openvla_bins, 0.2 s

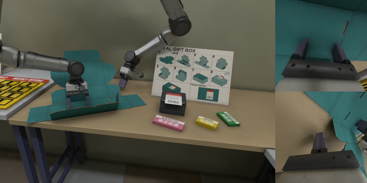R -94 -35 1071, -36 93 -2, -30 -13 -95, 0. L -290 58 887, 1 96 26, -94 10 -33, 72. Base. Camera 457, 5 -91 -42

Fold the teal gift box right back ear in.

128 128 128 128 128 128 0 128 128 128 128 128 128 195 128 128 128
